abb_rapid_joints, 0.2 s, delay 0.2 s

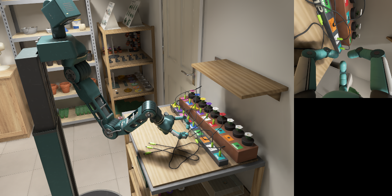R joints 40 23 110 30 -109 16, 556 -275 136, 84 -32 -43, 16 -62 77, 26, tips 0 -21 136, 19 11 136, -18 10 136. Torso joints 654. Base. Camera 115 -1185 808, 23 87 -43, 96 -28 -5
MoveAbsJ [40.0,22.9,109.7,29.6,-108.9,16.3], vmax, fine, tool0;
g_MoveTo 25.7;
Set_thumb [0.0,-21.1,136.4];
Set_index [18.8,10.8,136.0];
Set_middle [-17.9,10.3,136.4];
Set_torso [654.3];
Set_base [0.0,0.0,0.0];

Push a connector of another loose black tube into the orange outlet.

MoveAbsJ [40.3,24.5,105.7,19.8,-107.9,-15.8], vmax, fine, tool0;
g_MoveTo 26.2;
Set_thumb [0.0,-21.3,135.8];
Set_index [18.6,11.3,136.0];
Set_middle [-18.0,10.6,136.6];
